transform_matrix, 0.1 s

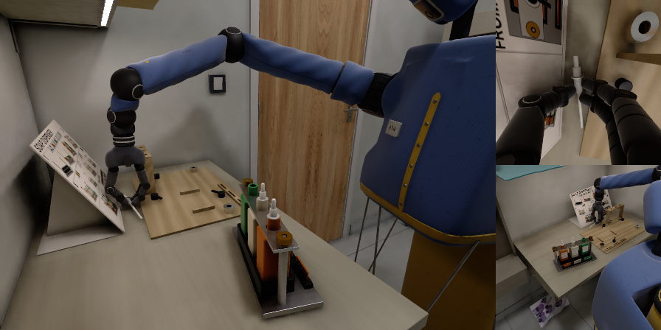R 936 -207 33, 5 3 -100, -93 -36 -5, 6, tips 0 -15 177, 15 14 178, -15 13 178. Base. Camera 701 615 401, -17 -93 -31, -98 18 0
matrix: 0.366 -0.930 0.047 0.936 -0.931 -0.365 0.027 -0.207 -0.008 -0.054 -0.999 0.033; gripper: 0.006; thumb: 0.000 -0.015 0.177; index: 0.015 0.014 0.178; middle: -0.015 0.013 0.178
base: 0.000 0.000 0.000

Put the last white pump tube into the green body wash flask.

matrix: 0.366 -0.930 0.046 0.933 -0.931 -0.365 0.027 -0.208 -0.008 -0.053 -0.999 0.042; gripper: 0.000; thumb: 0.000 -0.007 0.173; index: 0.015 0.008 0.175; middle: -0.015 0.007 0.175
